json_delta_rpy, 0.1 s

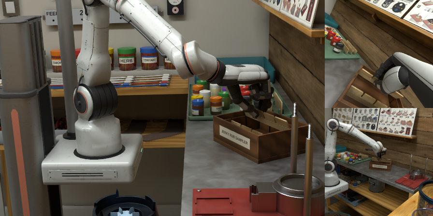R 563 -149 99, 37 22 -90, 78 45 43, 0, tips 21 56 176, 32 75 178, 9 75 177, -14 61 79, -31 59 72. Base. Camera 410 -1591 509, -8 96 -26, 100 7 -4

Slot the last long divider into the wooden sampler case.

{"arm": {"position": {"x": 1.9, "y": 1.3, "z": 0.0}, "rotation": {"roll": -1.3, "pitch": 2.3, "yaw": -0.3}}}
